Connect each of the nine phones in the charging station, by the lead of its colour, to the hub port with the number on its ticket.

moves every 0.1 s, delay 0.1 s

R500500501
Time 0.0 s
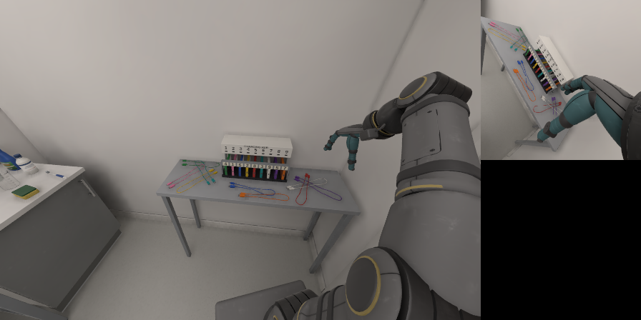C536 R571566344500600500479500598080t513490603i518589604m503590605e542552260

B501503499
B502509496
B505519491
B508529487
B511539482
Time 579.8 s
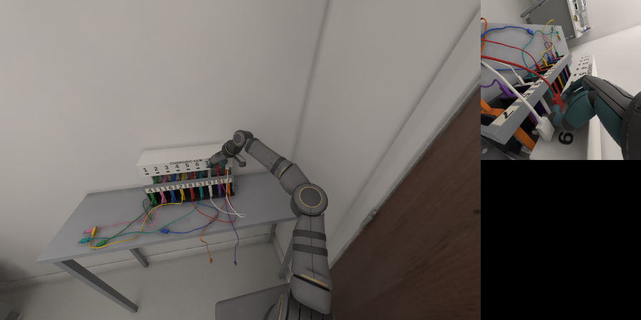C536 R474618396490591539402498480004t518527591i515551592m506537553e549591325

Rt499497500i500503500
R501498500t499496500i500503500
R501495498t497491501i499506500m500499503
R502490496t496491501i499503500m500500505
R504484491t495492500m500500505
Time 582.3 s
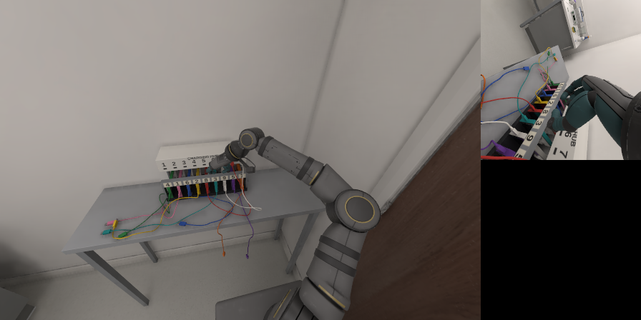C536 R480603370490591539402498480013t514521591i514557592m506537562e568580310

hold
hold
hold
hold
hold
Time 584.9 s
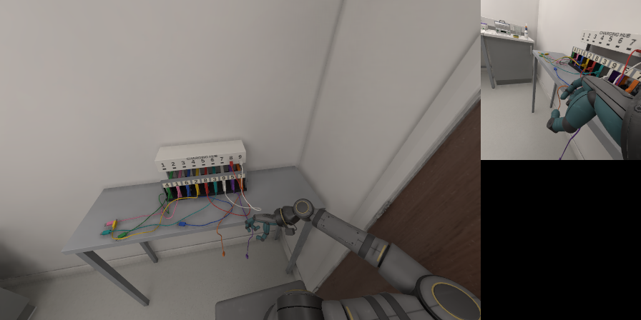C536 R514651329452578459423486562015t514520591i514558592m506537562e598605269

R518556498483511505500
R517553498484511505500
R515547498486510504500e502525499
R512537499489508503500
R508525500492505502500
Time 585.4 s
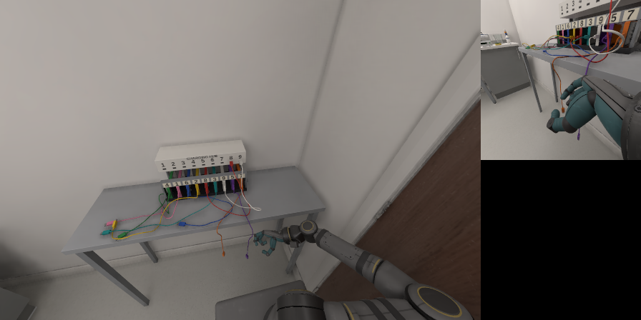C536 R521674328439562451436497577015t514520591i514558592m506537562e599616268

R504513501
R502505501
hold
R500500500
hold
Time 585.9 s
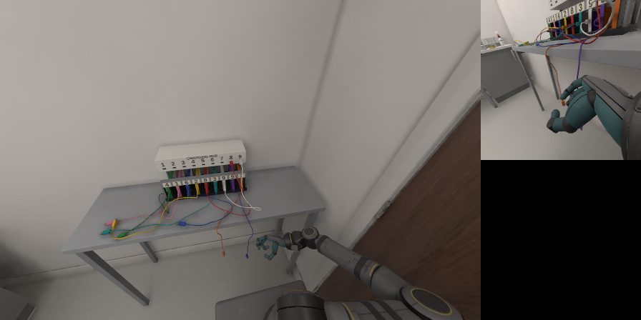C536 R523678328436558450438500579015t514520591i514558592m506537562e599617269

hold
hold
hold
R500499502
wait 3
R499501500
R499503500
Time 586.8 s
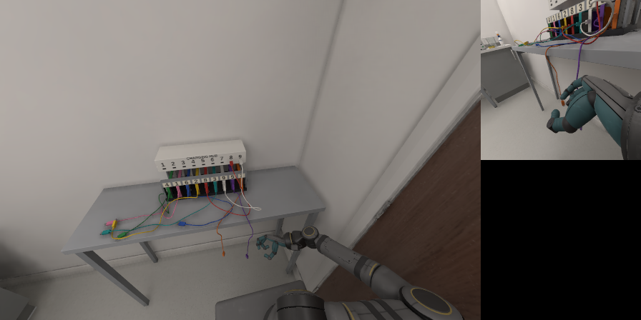C536 R523678328436558450438500579015t514520591i514558592m506537562e599617269

R499507500e500508499
R500513501e500515499
R500520501e501520499
R500525501e500524501
R500530500e500528501
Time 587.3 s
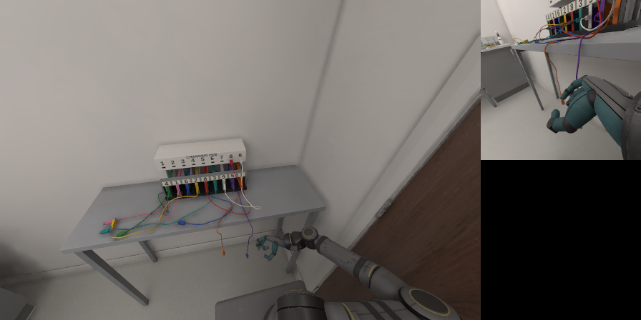C536 R523680328436558450438500579015t514520591i514558592m506537562e599620269

R500530500e500529500
R500529500e500529500
R500528501e500528500
R500526501e500526500
R500523501e500523500
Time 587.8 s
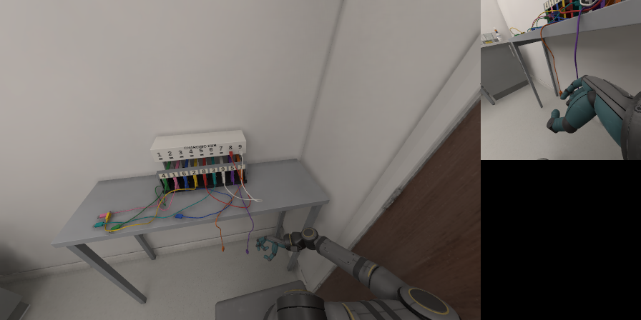C536 R523680328436558450438500579015t514520591i514558592m506537562e599620269

R500519500e500519500
R500521500e500521500
R500524500e500524500
R500527501e500527500
R500524501e500525500
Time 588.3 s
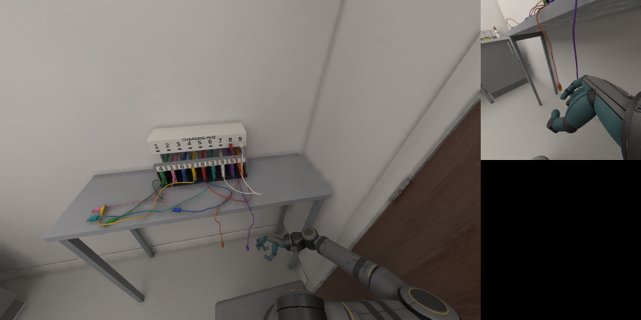C536 R523680328436558450438500579015t514520591i514558592m506537562e599620269

R500522501e500523500
R500521500e500521500
R500524500e500523500
R500525500e500524500
R499524501e500525500
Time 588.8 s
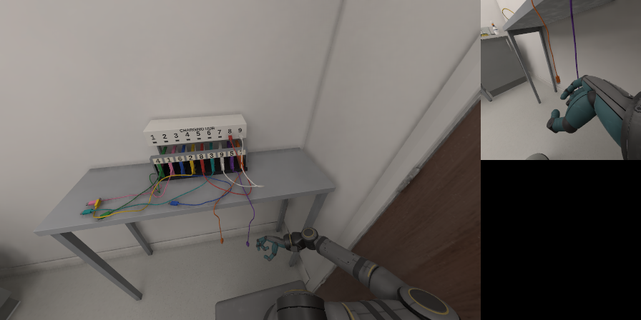C536 R523680328436558450438500579015t514520591i514558592m506537562e599620269

R499521501e501522499
R500523501e500524500
R500526500e500525500
R500524500e500524500
R500520500e500522499
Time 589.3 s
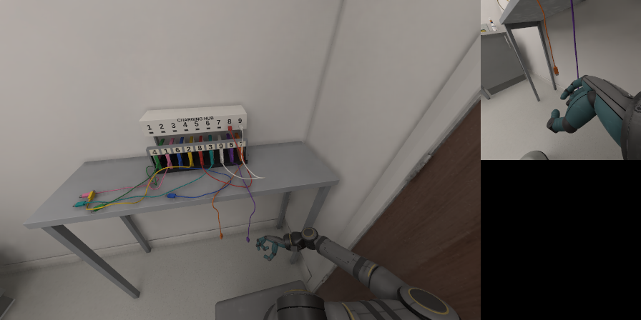C536 R523681328436558450438500579015t514520591i514558592m506537562e599620269

R500515500e500518499
R500510500e500512499
Re500506499
hold
hold
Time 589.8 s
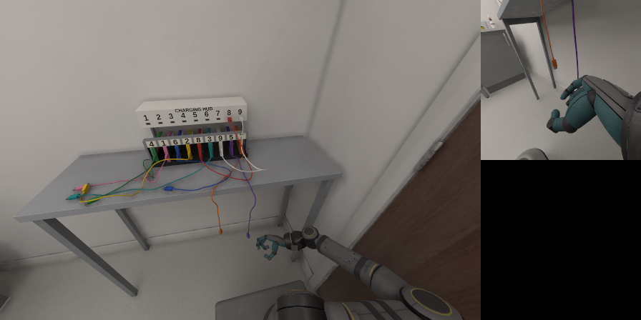C536 R523678328436558450438500579015t514520591i514558592m506537562e599617269

R500501510
R502502521
R502504540
R502506553
R497507562
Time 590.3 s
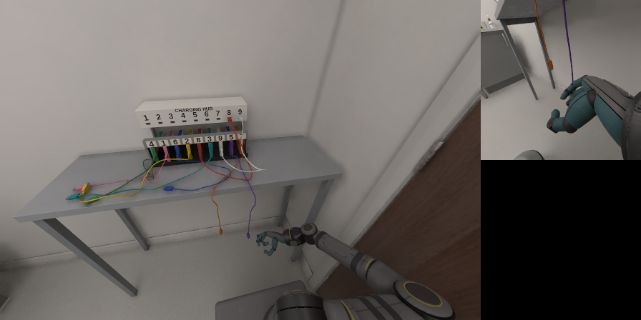C536 R523679336436558449438500578015t514520591i514558592m506537562e598620279

R493507562
R490505551500501500500
R491504537
R495502521e492507514
R498501509e496504507
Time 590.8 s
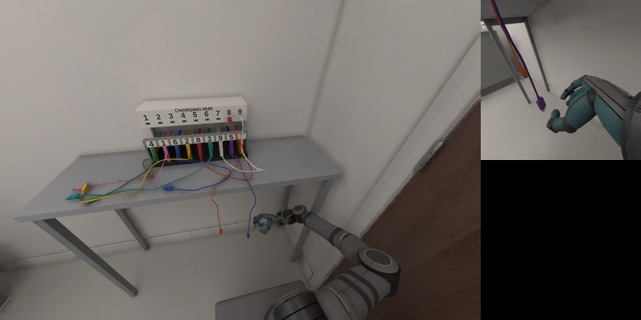C536 R521682359436558449438501578015t514520591i514558592m506537562e591625296

Re500503499
hold
hold
hold
R494500495
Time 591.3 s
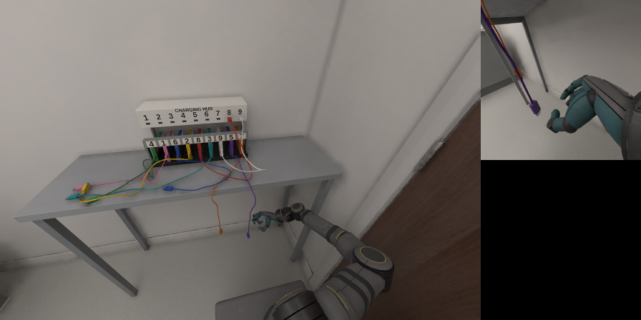C536 R520682360436558450438500579015t514520591i514558592m506537562e591626296

R487501489500500501500
R480502482500500502500
R477503480
R479505481500500502500
R482507485
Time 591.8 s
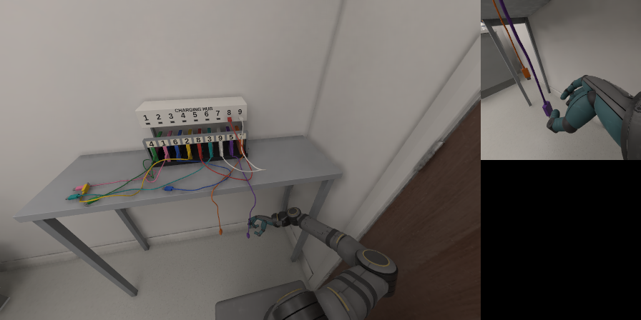C536 R513683353435557450438499579015t514520591i514558592m506537562e592626293

R487509489
R490508493
hold
hold
hold
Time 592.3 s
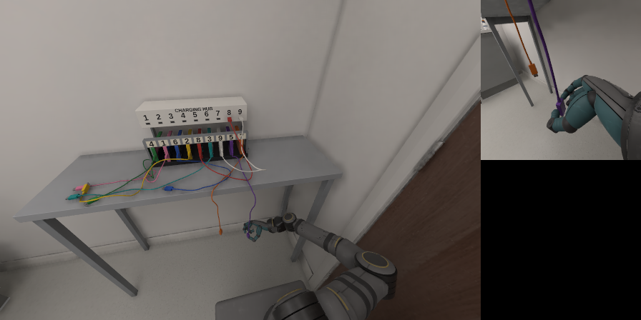C536 R509685350434556450438499579015t514520591i514558592m506537562e592628293

R500500500
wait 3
Rt500503500i500497500
R501500501t500505500i500495500
hold
Ri501495500
Rt500502500i501495500
Rt500502500i501495500
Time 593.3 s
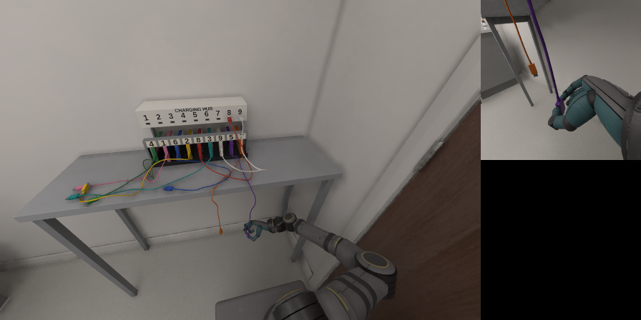C536 R509685350434556450438499579007t514525591i515553592m506537562e592628293

Rt500501500i500497500
Rt500502498i500497498
Rt501506496i501493496m500500497
Rt501510495i502491494
Rt501509496
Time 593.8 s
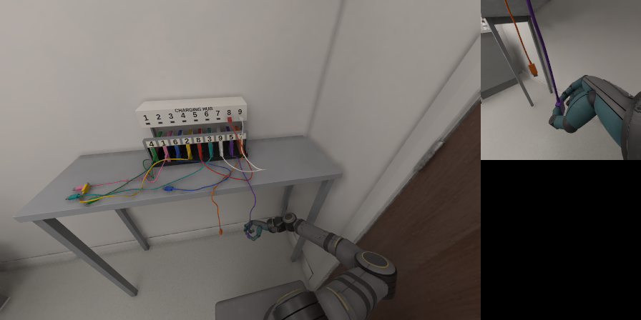C536 R509685350434556450438499579005t515525590i515550591m506537561e592628293

Rt501511496i502489495m500500497
hold
R501499500t501512495i502488494m500500497
R505497498501500498500t502513493i503487492m500500497
R511493495503500496500t502515493i503486492
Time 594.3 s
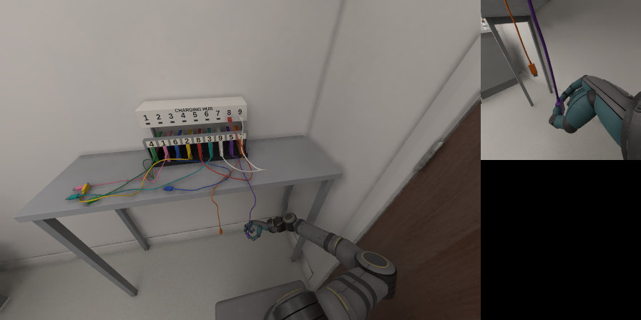C536 R509685350435556450438499579005t515526591i515550592m506537557e593627293

R521488491506500492500m500500498
R529483487509500489500m500500498
R535480484511500486500i503486491
R536479483512500484500e509460464
R536480483513500483500
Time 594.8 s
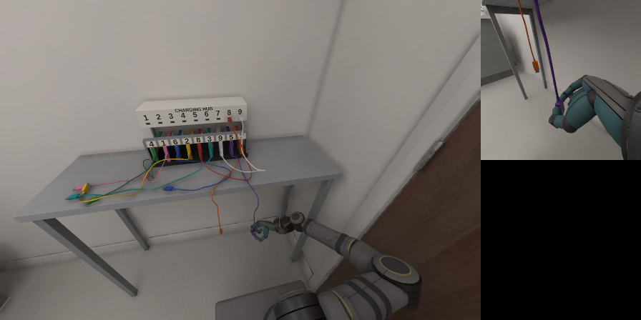C536 R520680345444571458439498579005t515526591i515550592m506537553e597613282

R534482484514500482500
R532484484514500482500
R530486486513499483500
R524489488510500486500
R517493492507500490500
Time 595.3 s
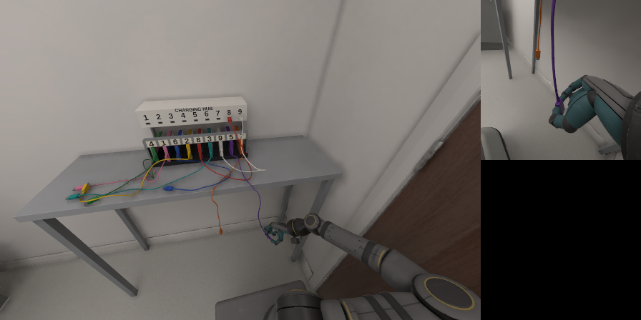C536 R536673339465590475438498579005t515526591i515550592m506537553e596597265

R509496496
hold
hold
hold
hold
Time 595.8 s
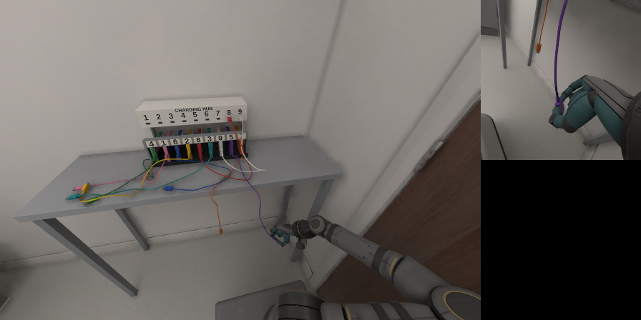C536 R539671337471593479438499579005t515526591i515550592m506537553e595594263

R500497500e501497500
R500492500e500492500
R500485500e500485500
R499480501e500480500
R499473501e500475499
R500470500e499473498
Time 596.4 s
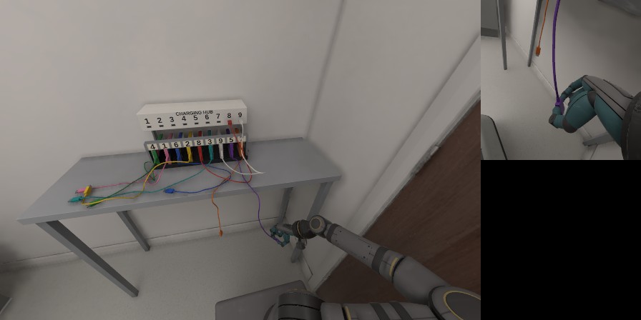C536 R539671337471593479438499579005t515526591i515550592m506537553e595593263

R500471500e499473498
R500474500e500475499
R500475501e500475501
R500475501e500475500
R500476501e500476500
